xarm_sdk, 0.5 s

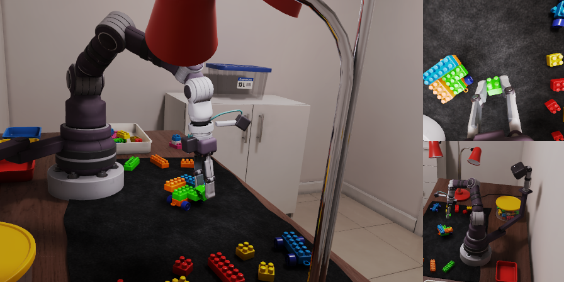R 314 -31 82, 8 13 -99, 85 -52 0, 23. Camera 558 -627 342, -36 90 -25, 92 39 7
arm.set_servo_cartesian([314.0, -30.9, 81.9, -179.8, -8.6, 58.5])
arm.set_gripper_position(210)

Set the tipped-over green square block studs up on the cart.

arm.set_servo_cartesian([280.2, 8.6, 94.4, -179.7, -43.6, 67.8])
arm.set_gripper_position(2)
